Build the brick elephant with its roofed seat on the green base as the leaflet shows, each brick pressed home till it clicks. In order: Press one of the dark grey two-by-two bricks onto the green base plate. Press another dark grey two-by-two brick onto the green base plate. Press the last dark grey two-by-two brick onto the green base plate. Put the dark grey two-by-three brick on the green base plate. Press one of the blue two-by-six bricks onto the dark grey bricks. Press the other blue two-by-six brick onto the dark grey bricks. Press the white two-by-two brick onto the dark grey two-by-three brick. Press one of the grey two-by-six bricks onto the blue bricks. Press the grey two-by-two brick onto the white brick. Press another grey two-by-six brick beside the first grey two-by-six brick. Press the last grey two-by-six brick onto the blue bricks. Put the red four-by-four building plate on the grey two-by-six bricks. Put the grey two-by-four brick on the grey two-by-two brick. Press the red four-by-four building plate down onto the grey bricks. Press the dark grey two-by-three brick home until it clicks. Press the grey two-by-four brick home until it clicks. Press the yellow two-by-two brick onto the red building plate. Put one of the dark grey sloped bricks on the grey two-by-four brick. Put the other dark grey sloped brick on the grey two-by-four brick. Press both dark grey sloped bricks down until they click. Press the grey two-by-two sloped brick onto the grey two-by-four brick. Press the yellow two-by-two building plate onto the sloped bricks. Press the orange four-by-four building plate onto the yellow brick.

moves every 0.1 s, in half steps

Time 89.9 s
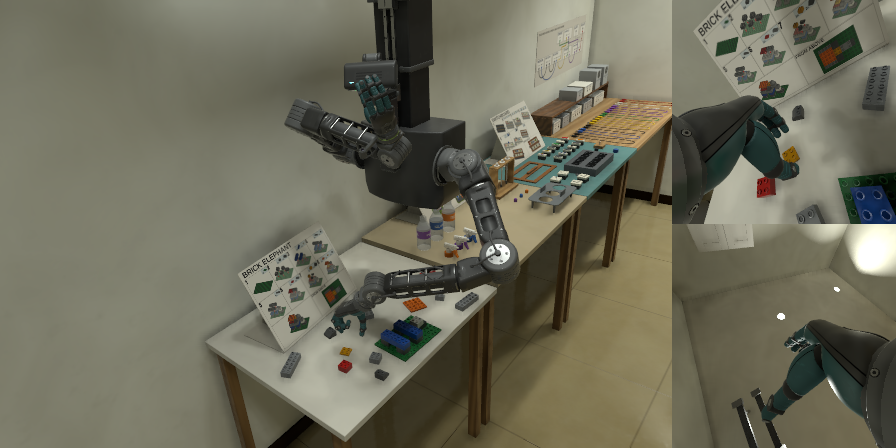C526 R512561569463409519511475404096t515488623i521606624m504606625r487607622e466596644 L484751577500600501589500454052t515487624i523419626m506420625r490460566e591683549

L396506467498486501500
L396506467498488501500
L394504467499488502500
L394504467499488502500
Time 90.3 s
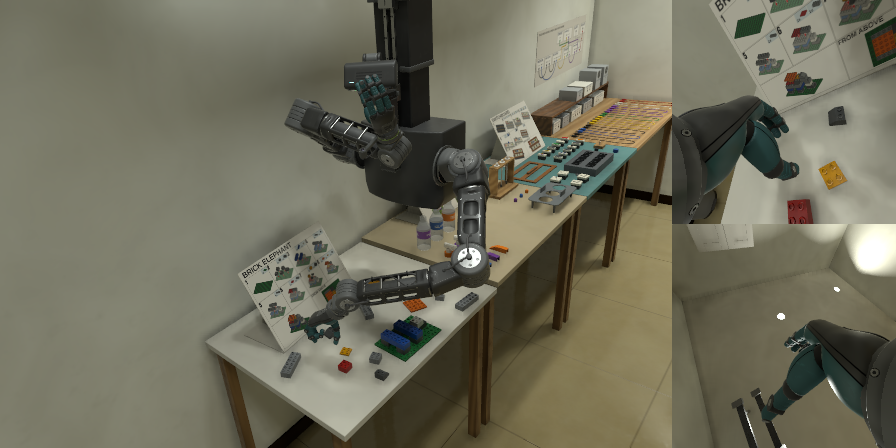C526 R512561569463409519511475404096t515488623i521606624m504606625r487607622e466596644 L463752570500600501592500462052t515487624i523419626m506420625r490460566e572686552

L396506467498488501500
L403506469498488501500
L412510472498488501500
L433518478498490501500
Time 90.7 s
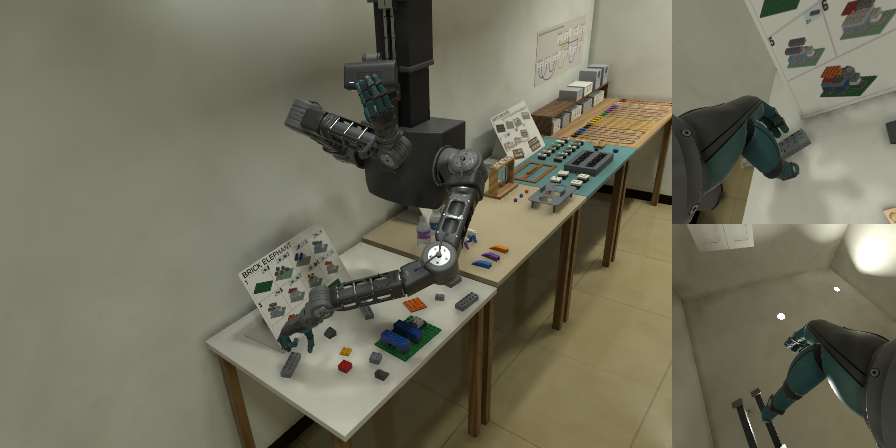C526 R512561569463409519511475404096t515488623i521606624m504606625r487607622e466596644 L443753564500600501595500469052t515487624i523419626m506420625r490460566e553686560

L451522483
L474516491499496502500
L490508495
hold
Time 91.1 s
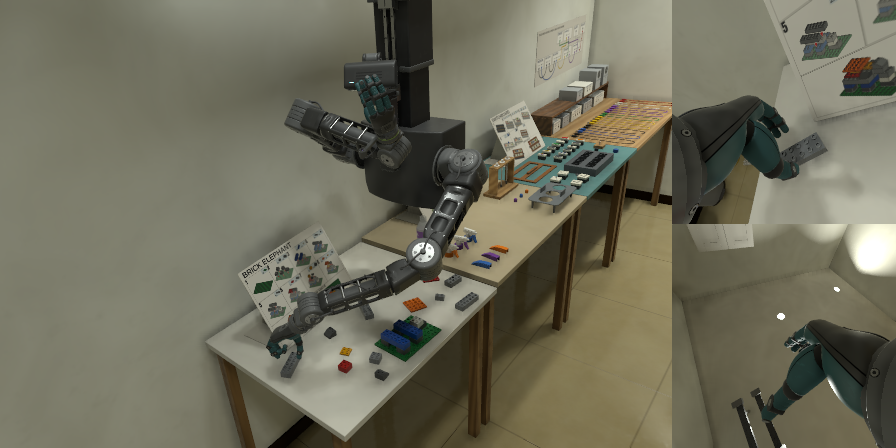C526 R512561569463409519511475404096t515488623i521606624m504606625r487607622e466596644 L436756562500600500596500472052t515487624i523419626m506420625r490460566e545686565

L502502499
hold
hold
hold
hold
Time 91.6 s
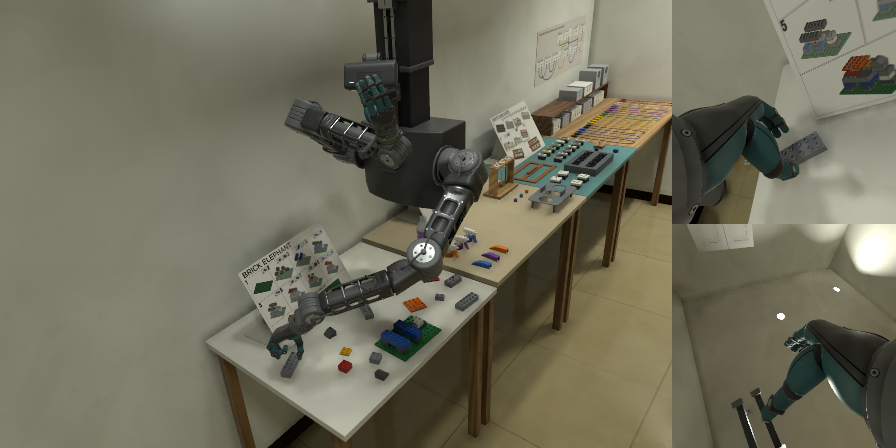C526 R512561569463409519511475404096t515488623i521606624m504606625r487607622e466596644 L436756561499600500596501472052t515487624i523419626m506420625r490460566e545686565

L501520504499502498500t500495500i500505500m500504501
L504538505
L504544507t500495500i500505500m500505500
L502534501t500496500i500506500m500506500
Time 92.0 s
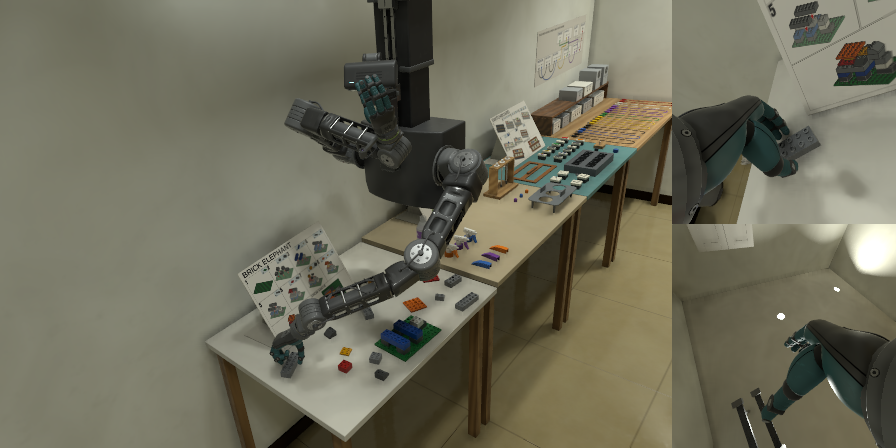C526 R512561569463409519511475404096t515488623i521606624m504606625r487607622e466596644 L437763562500600500596500471043t515482624i523425626m506425625r490460566e544688567

L500520500t500496500i500506500m500506500
Lt500496500i500506500m500505500
L500502500t500496500i500506500m500506500
Lt500496500i500506500m500506500
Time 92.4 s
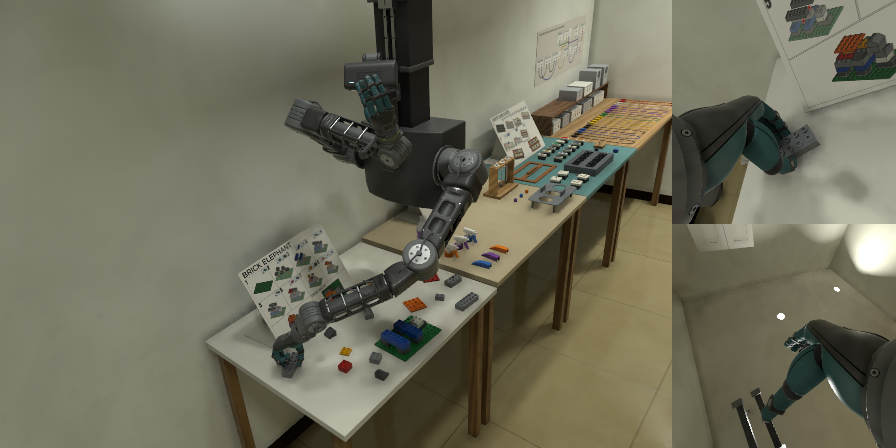C526 R512561569463409519511475404096t515488623i521606624m504606625r487607622e466596644 L437765562500600500596500471031t515478624i523432626m506432626r490460566e543688569

Lt500496500i500506500m500505500
Lt500499500i500502500m500501500
Lt500492498i500504498m500503498r500500499
L502496499t501484496i499507497m500506497r500500497
L504478501500502500500t502480495i499509497m500509496e511490482
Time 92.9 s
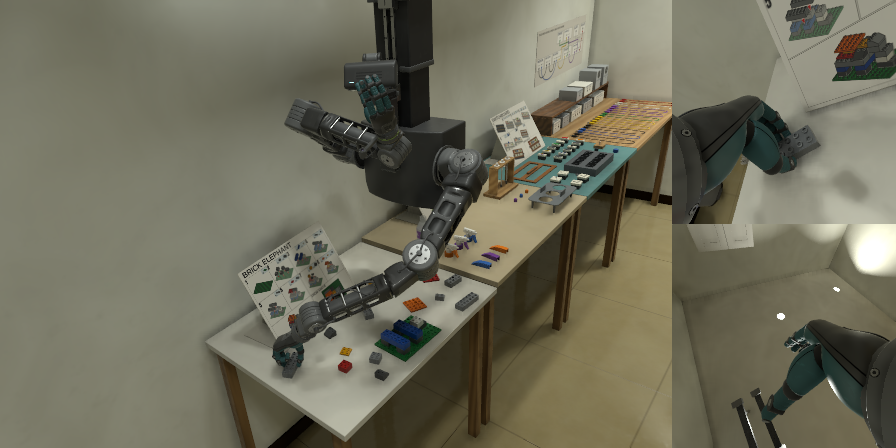C526 R512561569463409519511475404096t515488623i521606624m504606625r487607622e466596644 L437765562500600500596500472028t515477624i524435625m506434625r490460565e543688569

L513460502500504500500r500500497e525484465
L541452504500508500500i499510498r500500497
L574458511500512500500
L602468520502516499500r500500497
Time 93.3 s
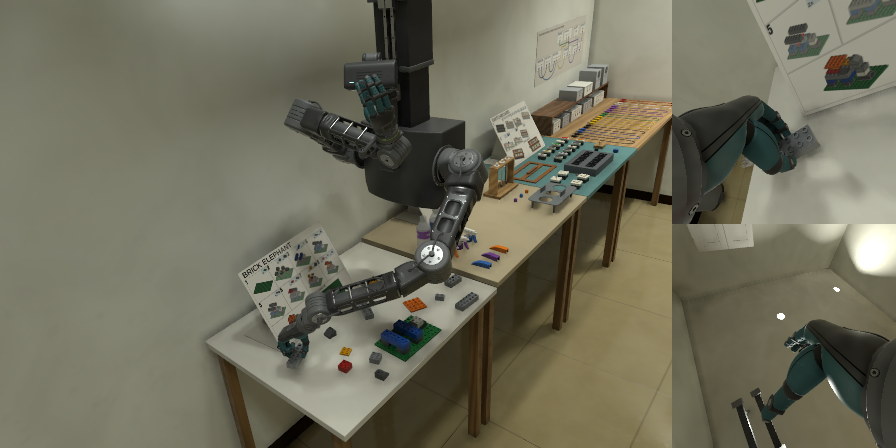C526 R512561569463409519511475404096t515488623i521606624m504606625r487607622e466596644 L444756563500600499594500467027t515476624i524435626m506434625r490460561e554686560

L613474522502518499500
L615478522502518499500r500499497
L617482521502518499500
L617482521502518499500e604480471
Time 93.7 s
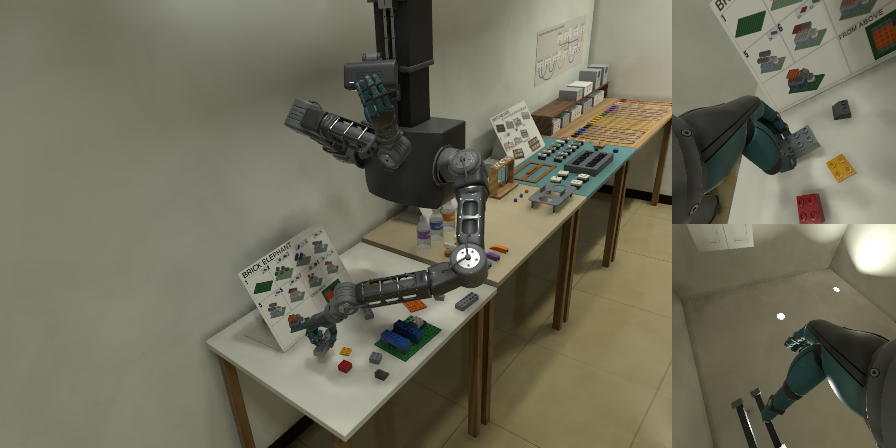C526 R512561569463409519511475404096t515488623i521606624m504606625r487607622e466596644 L467752568500600499590500456027t515476624i524435626m506434625r490459558e576686551

L617482521501518498500t502481495r500499499
L615480520499518498500
L615484522502518499500
L618484523502518499500r500499499
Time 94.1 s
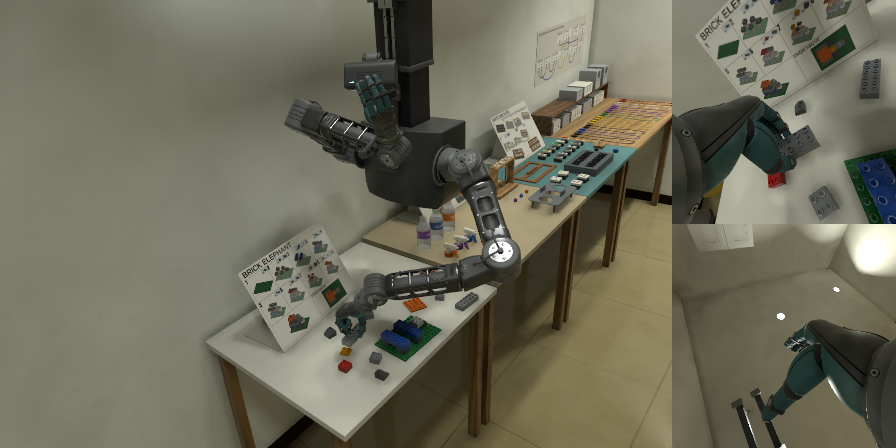C526 R512561569463409519511475404096t515488623i521606624m504606625r487607622e466596644 L491748573500600499584500445027t515476624i524435626m506434625r490458557e597680548

L617484521502518499500
L615484520499518498500
L610488519501518498500
L599496518502516499500
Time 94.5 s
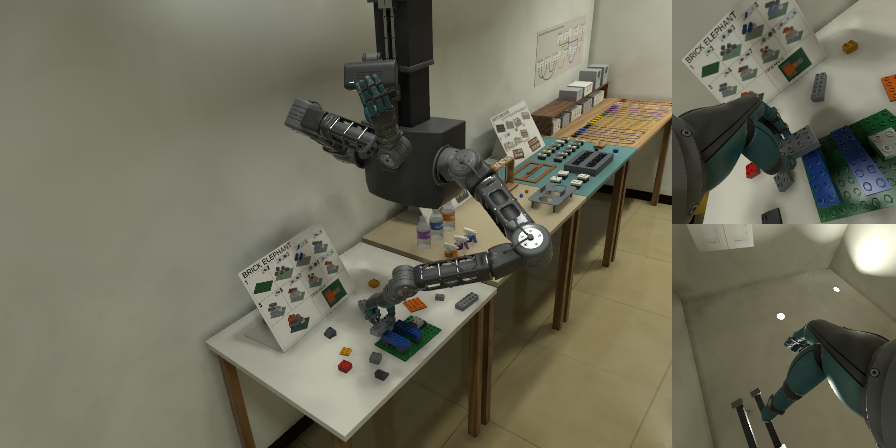C526 R512561569463409519511475404096t515488623i521606624m504606625r487607622e466596644 L514745577500600499576499435027t515476624i524435626m506434625r490457556e616672549

L584508515502514499500
L553524509
L524534503499504498500
L507526502
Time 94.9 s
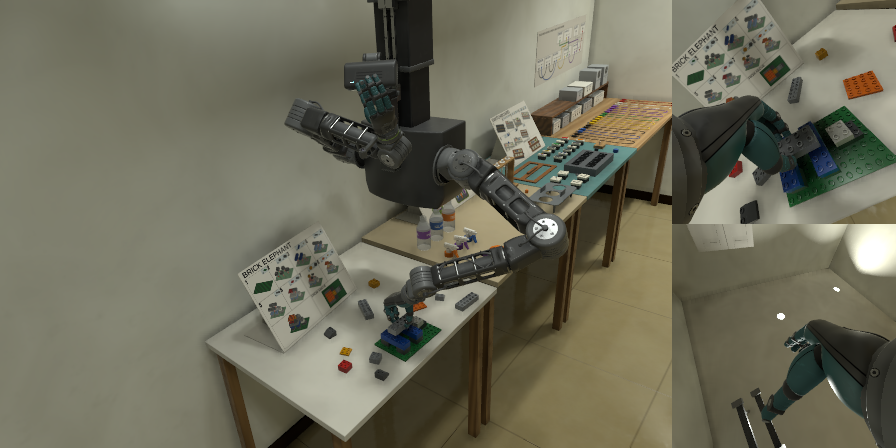C526 R512561569463409519511475404096t515488623i521606624m504606625r487607622e466596644 L526749579500600500572500431027t515476624i524435626m506434625r490457556e624669551

L502512499500502500500
hold
hold
hold
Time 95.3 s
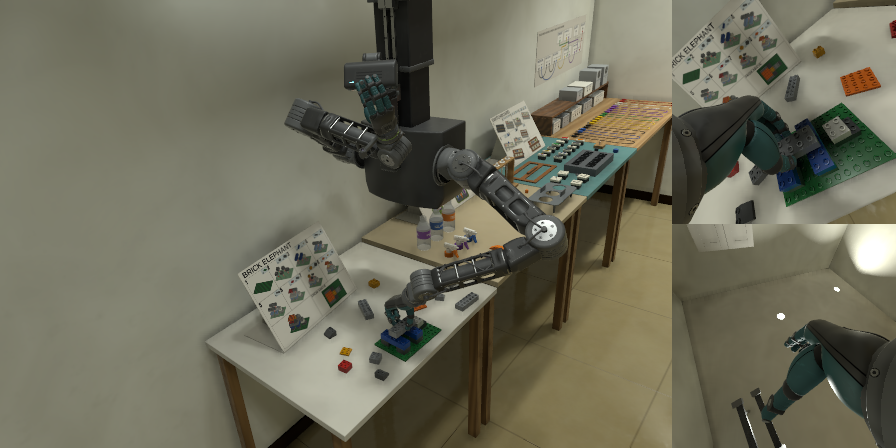C526 R512561569463409519511475404096t515488623i521606624m504606625r487607622e466596644 L526751579500600500571500430027t515476624i524435626m506434625r490457556e624669551

hold
hold
L495502506501500496500
L490504509502500493500
L492510507503500495500
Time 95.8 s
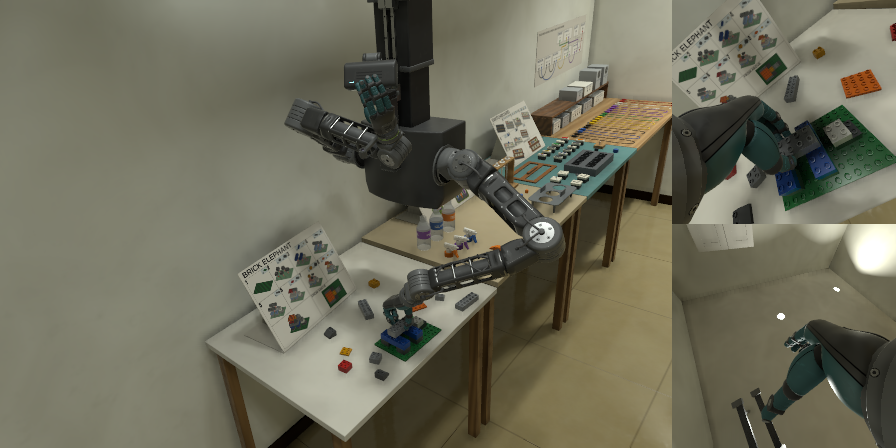C526 R512561569463409519511475404096t515488623i521606624m504606625r487607622e466596644 L525751580503600501571498430027t515476624i524435626m506434625r490457556e622671551

L499514502
L504514501
L503508503
L499504502
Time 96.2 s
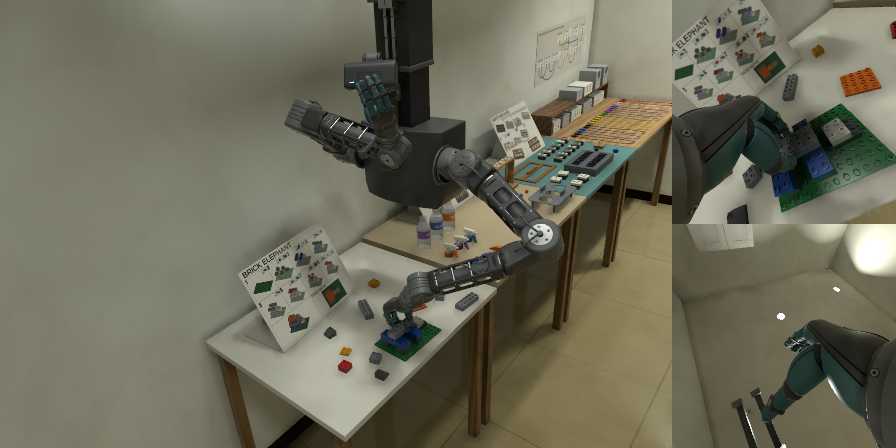C526 R512561569463409519511475404096t515488623i521606624m504606625r487607622e466596644 L525753581503600501571498430027t515476624i524435626m506434625r490457556e622672551

L494502502
L495502497
L496502495
L502502493
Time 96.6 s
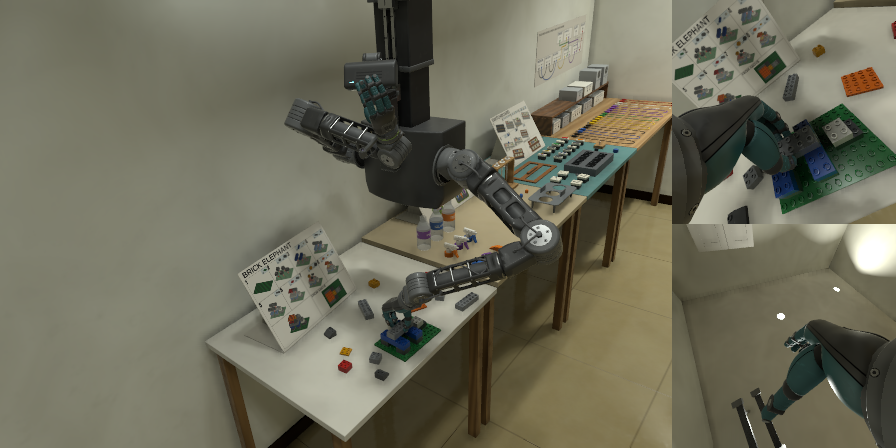C526 R512561569463409519511475404096t515488623i521606624m504606625r487607622e466596644 L524753581503600501571499430027t516476624i524435626m506434625r490457556e621672551

L505502494
L506502498t503481495i498510497m499508498
L506504505
L502504506
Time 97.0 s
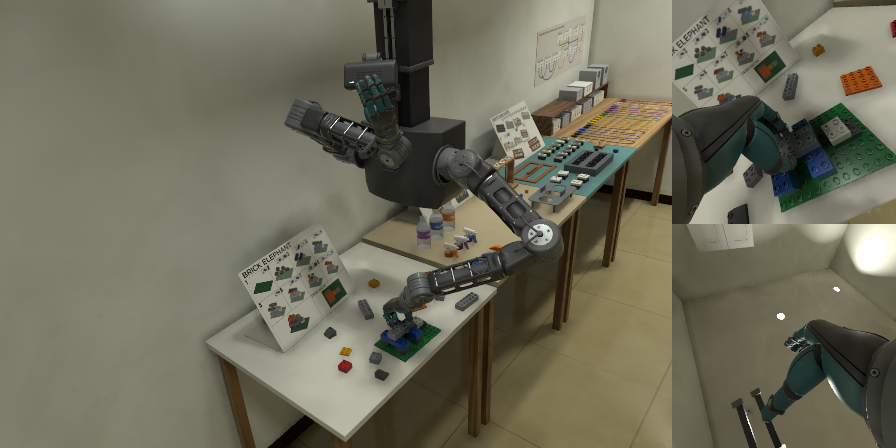C526 R512561569463409519511475404096t515488623i521606624m504606625r487607622e466596644 L525754580503600501571499430026t515476624i523435626m506434625r490457556e622672551

L498504507e494498495
L495504504
L496504499
L499504496
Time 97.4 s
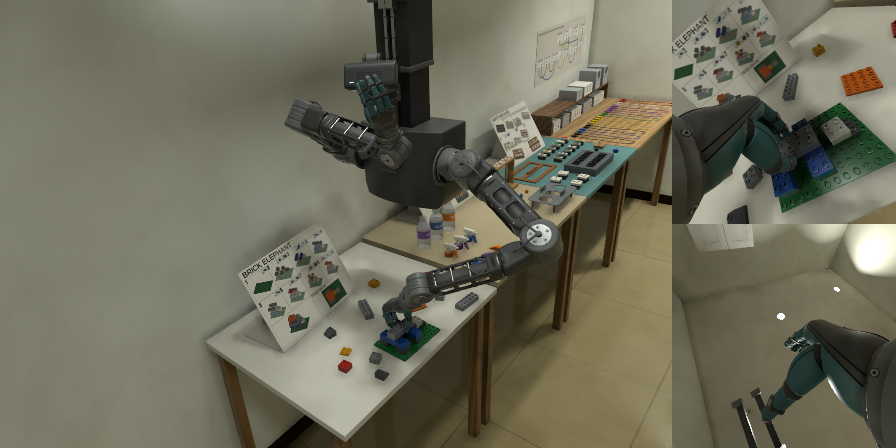C526 R512561569463409519511475404096t515488623i521606624m504606625r487607622e466596644 L525754581503600501571498430026t516476624i523435626m506435625r490457556e621672551

L503504495
hold
L502504499
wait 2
L502508501t502478494i498512496m500509497
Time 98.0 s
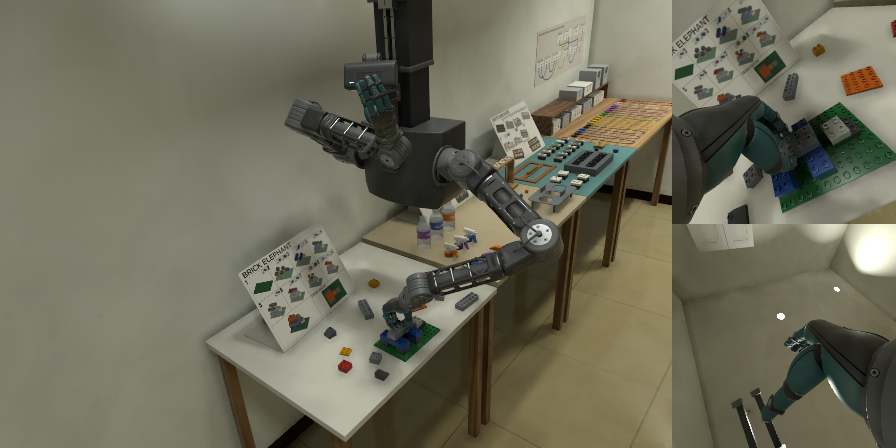C526 R512561569463409519511475404096t515488623i521606624m504606625r487607622e466596644 L525754580503600501571499430026t516476624i523435626m506435625r490457556e621672551

L502514501t503469489i498516494m500513494
L502520501t504468489i498517494m500514495
L502524501t504467488i498517494m500514495
L502526501
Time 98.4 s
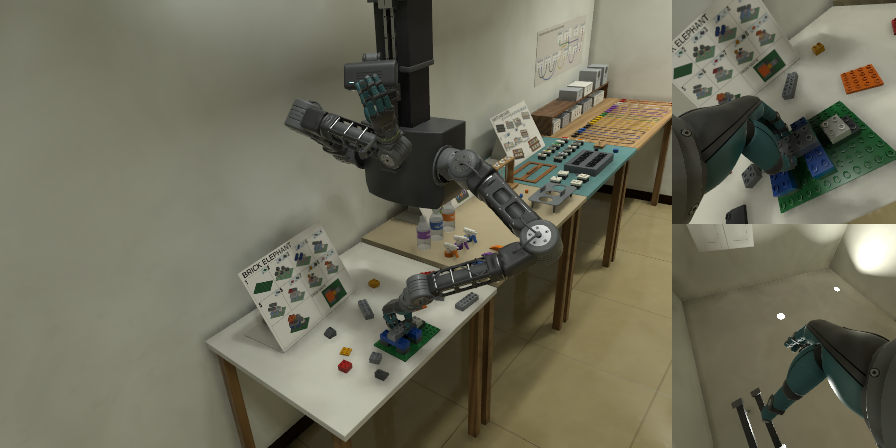C526 R512561569463409519511475404096t515488623i521606624m504606625r487607622e466596644 L525755580503600501571499430025t516476624i523436625m507436625r490457556e621672551

L502524501t502467489m499515494
hold
hold
L504508501
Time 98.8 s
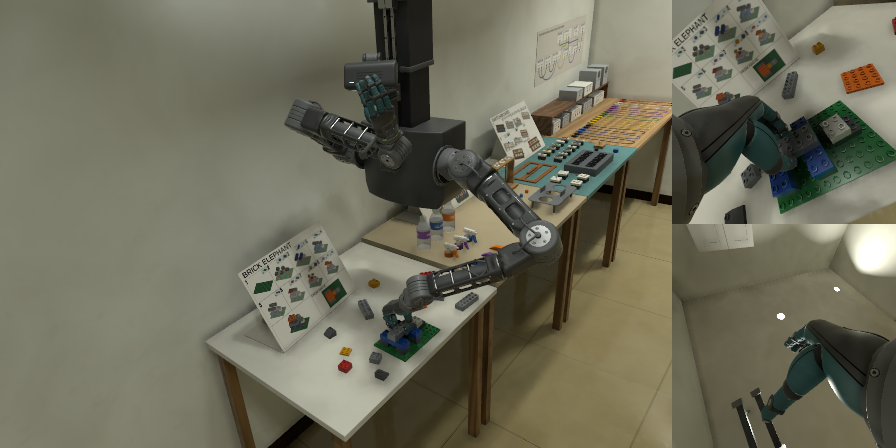C526 R512562569463409519511475404096t515488623i521606624m504606625r487607622e466596644 L525755580503600501571499430025t516476624i523436625m507436624r490457556e620672551

L504498501
L502498501
hold
L500498500
hold
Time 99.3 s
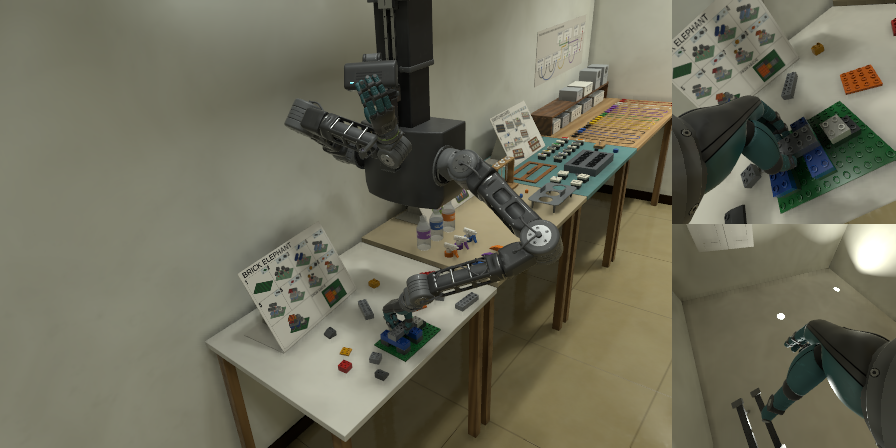C526 R512561569463409519511475404096t515488623i521606624m504606625r487607622e466596644 L525755580503600501571499430026t516476625i523436625m506436625r490457556e621672551

hold
hold
L500498500t501483496i499509498m499508497
L500496500t500501500i500501500m500501500
L500492500t500502500i500498500m500498500
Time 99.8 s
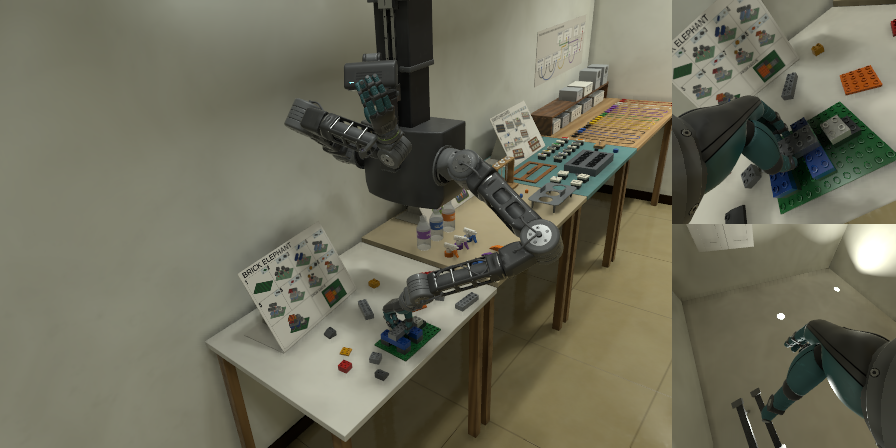C526 R512561569463409519511475404096t515488623i521606624m504606625r487607622e466596644 L525754581503600501571499430028t516479625i523435625m506435625r490457556e621672551

L499488498t500503500i500496500m500496500
L499472498t500507499i500489500m500489500r500501502
L497458497500498500500t500511499i500486500m500486500r500501505
L484452488500492500500t500507500r500501505
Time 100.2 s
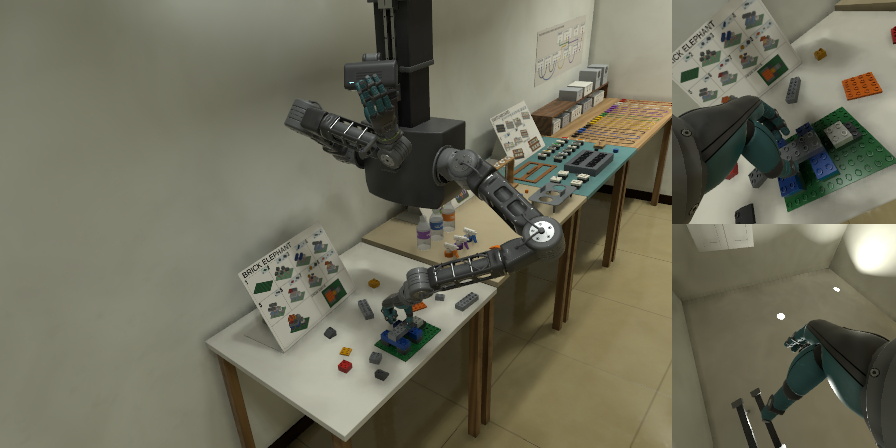C526 R512561569463409519511475404096t515488623i521606624m504606625r487607622e466596644 L525748580503600501572498431049t515487624i523423625m506423625r490458559e622670551

L467462474500484500500r500501505
L443488455499474502500t500499500r500501505
L427518438499468502500r500501505
L422538436499468502500
